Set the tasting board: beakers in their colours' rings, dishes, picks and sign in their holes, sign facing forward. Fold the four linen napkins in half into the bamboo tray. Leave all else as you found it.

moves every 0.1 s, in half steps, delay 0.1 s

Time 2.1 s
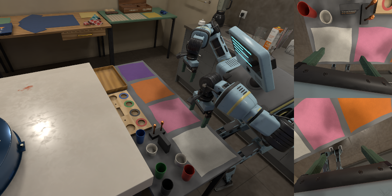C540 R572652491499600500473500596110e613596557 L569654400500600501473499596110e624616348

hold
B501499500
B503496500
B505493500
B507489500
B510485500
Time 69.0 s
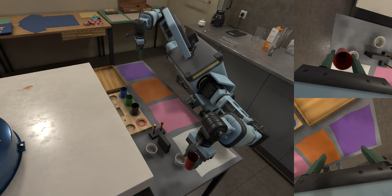C540 R490652559499600500473500596110e531596624 L553665349481598490452500588049e627650375

L449480572
L447494575
L447500575
L447502577
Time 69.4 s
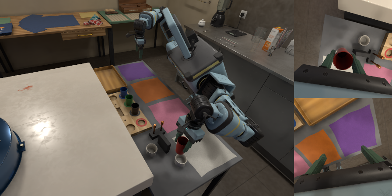C540 R490652559499600500473500596110e531596624 L542660364482598490452500587049e618646373

L446500578e453480499
L445500576e447476500
L447498575e442476503
L447500575e441476505
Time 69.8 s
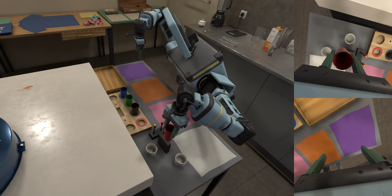C540 R490652559499600500473500596110e531596624 L530660381482598490452500587049e607642372

L445500576e435478508
L447500575
L447500577
L446500578
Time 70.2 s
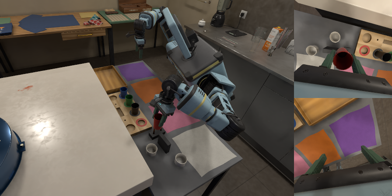C540 R490652559499600500473500596110e531596624 L518660397482598490452500587049e592638374

L445500576
L447502575e433480526
L451514571e438482528
L456528562
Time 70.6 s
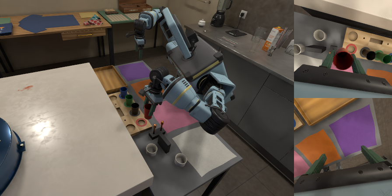C540 R490653559499600500473500596110e531596624 L506660414482598490452500587049e576633379

L471548542
L485562520
L496562506
L501556502
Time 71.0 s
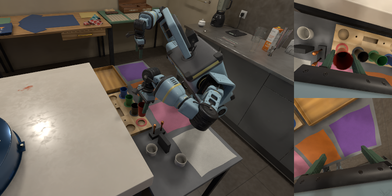C540 R490652559499600500473500596110e531596624 L500670424482598490452500587049e568635383

L500546500498500501500
L500536500
L500526500e504506498
L502520499e505504496
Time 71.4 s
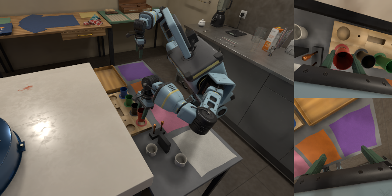C540 R490652559499600499473500596110e531596624 L499680425482598490452500588049e568640382

Le504502498
L500502500
hold
hold
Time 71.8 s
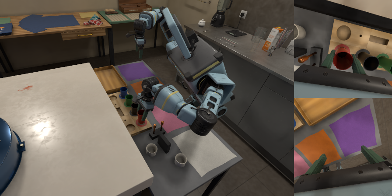C540 R490652559499600499473500596110e531596624 L499683424482598490452500588049e568641381

hold
L500504500
L500508500
L502510499
L502510499
